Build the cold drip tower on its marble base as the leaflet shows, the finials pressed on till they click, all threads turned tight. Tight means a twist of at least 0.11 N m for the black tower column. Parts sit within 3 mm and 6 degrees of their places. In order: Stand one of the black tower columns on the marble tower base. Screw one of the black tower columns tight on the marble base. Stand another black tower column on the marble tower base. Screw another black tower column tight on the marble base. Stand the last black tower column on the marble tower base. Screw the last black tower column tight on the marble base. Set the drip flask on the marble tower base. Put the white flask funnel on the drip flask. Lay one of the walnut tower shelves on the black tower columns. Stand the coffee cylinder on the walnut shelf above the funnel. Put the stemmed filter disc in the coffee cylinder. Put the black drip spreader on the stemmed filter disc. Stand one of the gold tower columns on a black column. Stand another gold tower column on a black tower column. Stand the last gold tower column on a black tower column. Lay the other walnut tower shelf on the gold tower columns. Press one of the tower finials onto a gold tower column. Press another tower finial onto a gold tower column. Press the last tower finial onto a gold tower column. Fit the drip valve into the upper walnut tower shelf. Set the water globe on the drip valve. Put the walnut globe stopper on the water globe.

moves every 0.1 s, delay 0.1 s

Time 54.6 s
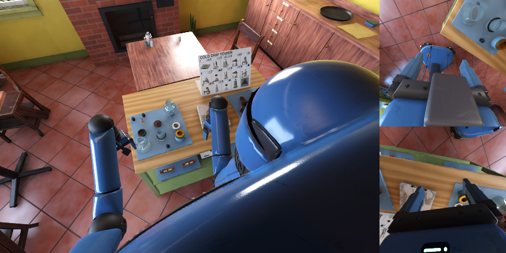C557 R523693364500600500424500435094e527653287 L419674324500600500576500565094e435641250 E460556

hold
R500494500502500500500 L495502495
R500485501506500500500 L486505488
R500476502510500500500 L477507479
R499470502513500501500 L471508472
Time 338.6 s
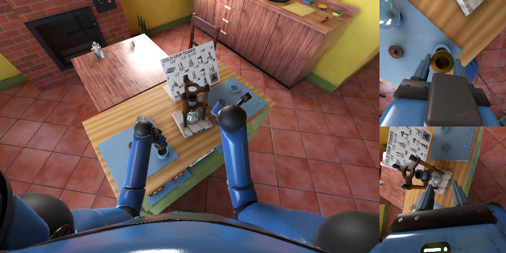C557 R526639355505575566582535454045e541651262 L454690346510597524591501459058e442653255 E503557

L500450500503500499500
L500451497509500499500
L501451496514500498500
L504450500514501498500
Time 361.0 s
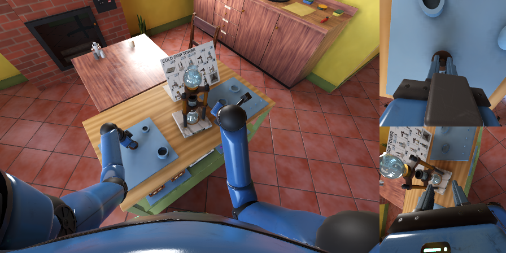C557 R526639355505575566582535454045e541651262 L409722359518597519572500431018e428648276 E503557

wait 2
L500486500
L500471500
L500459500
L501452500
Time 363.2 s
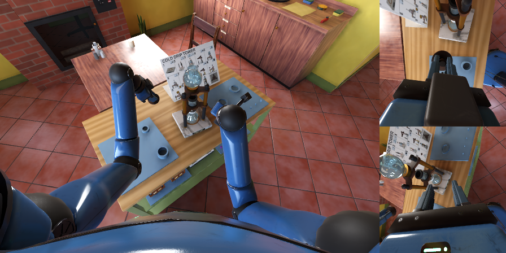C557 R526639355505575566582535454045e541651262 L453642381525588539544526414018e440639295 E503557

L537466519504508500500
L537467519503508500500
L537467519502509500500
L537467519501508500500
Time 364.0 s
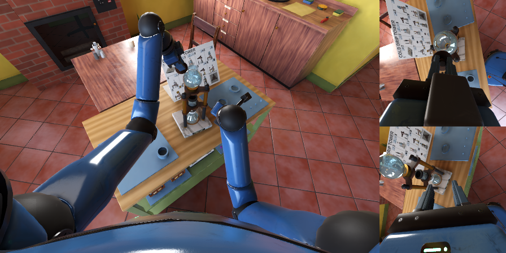C557 R526639355505575566582535454045e541651262 L488611400534587536518531407018e457610321 E503557

L521492513491504503500
L511504509488502504500
L505511506486501505500
L502513504485500505500
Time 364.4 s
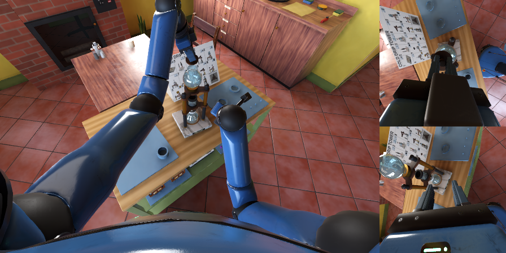C557 R526639355505575566582535454045e541651262 L496610406531593519511516402018e462593328 E503557

L501512502488500505500
L500509501492500503500
L500504500496500502500
hold
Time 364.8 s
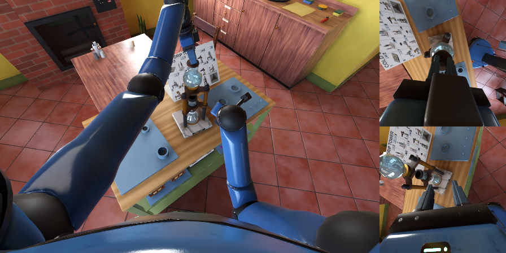C557 R526639355505575566582535454045e541651262 L497615406526597503511500401018e463582331 E503557

L500500499500500500500
hold
hold
hold
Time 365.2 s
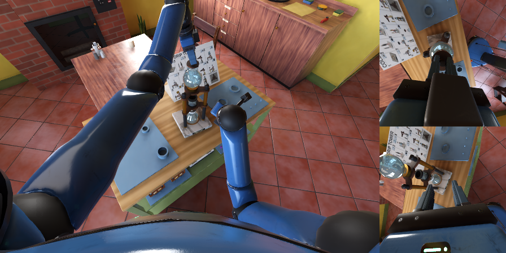C557 R526639355505575566582535454045e541651262 L497615406526597503511500401018e463582331 E503557

L500500500
L500502499
L499503499
L499504499
L500504500
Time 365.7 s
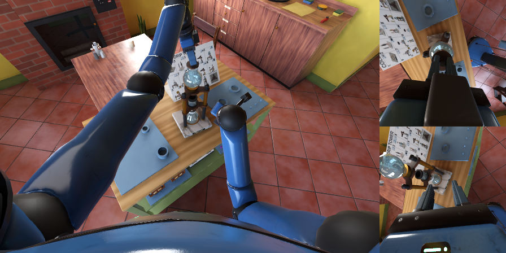C557 R526639355505575566582535454045e541651262 L497616406526597503511500401018e463583331 E503557

L500504500
L500504500
L500504500
L500505499
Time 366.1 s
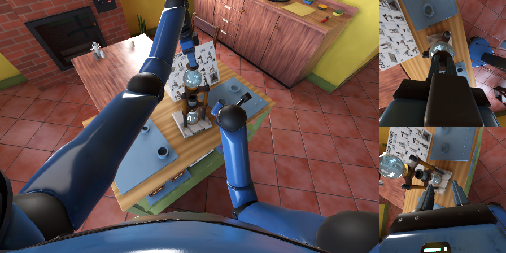C557 R526639355505575566582535454045e541651262 L497618406526597503510500401018e463584330 E503557

L500505499
L500503499
hold
L500500500
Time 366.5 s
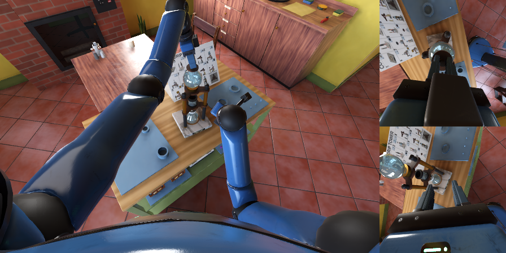C557 R526639355505575566582535454045e541651262 L497620406526597503510500401018e463585330 E503557

L500500500
hold
L500500500500500499515
hold
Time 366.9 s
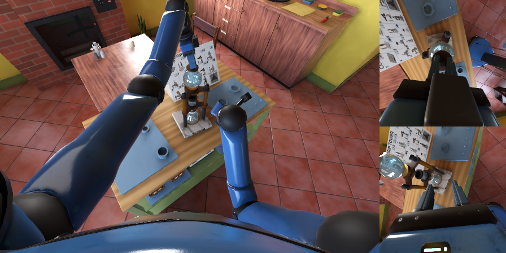C557 R526639355505575566582535454045e541651262 L497620406526597503510500401018e463585330 E503557

hold
hold
hold
hold
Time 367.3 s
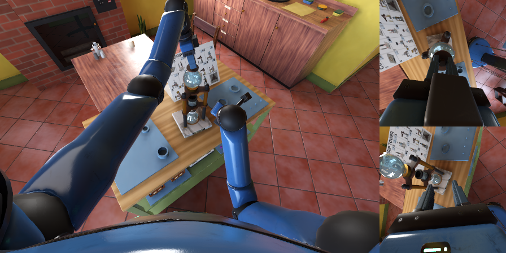C557 R526639355505575566582535454045e541651262 L497620406526596503510500401029e463585330 E503557

L500493499
L500481499
L495472501502499500500
L486471504504498500500
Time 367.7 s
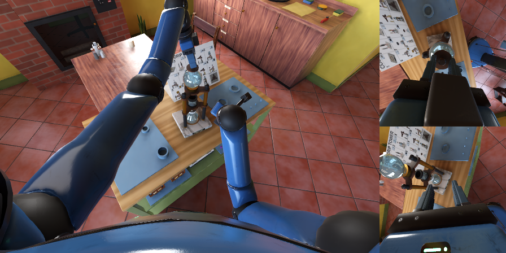C557 R526639355505575566582535454045e541651262 L497616406526596503511500401033e463583330 E503557

L474474508506496499500
L463477512509493497500
L458480513510493497500
L457481514510493497500
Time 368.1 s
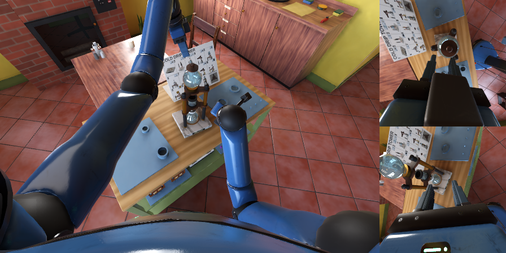C557 R526639355505575566582535454045e541651262 L483603411528595517519512402033e454586332 E503557

L463483512509494498500
L473488508507495498500
L484492505505497499500
L493496502
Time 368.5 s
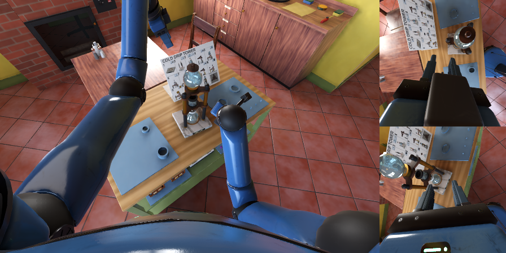C557 R526639355505575566582535454045e542651262 L469597415529591531528523407033e447589331 E503557

hold
hold
hold
hold
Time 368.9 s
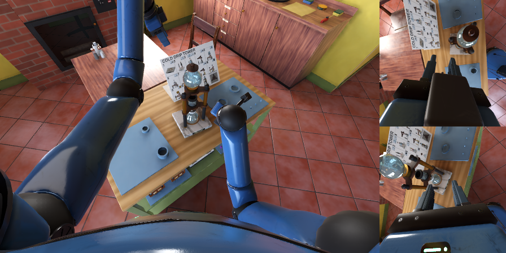C557 R526639355505575566582535454045e541651262 L468596415529590532528524407033e446589331 E503557

hold
hold
hold
hold
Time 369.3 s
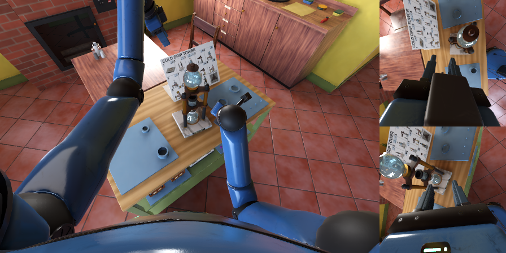C557 R526639355505575566582535454045e541651262 L468596415529590532528524407033e447589332 E503557

hold
hold
hold
hold
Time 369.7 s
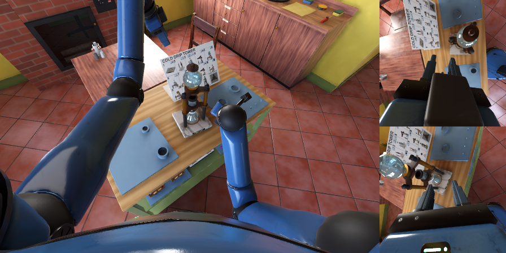C557 R526639355505575566582535454045e541651262 L468596415529590532528524407033e447589332 E503557

done
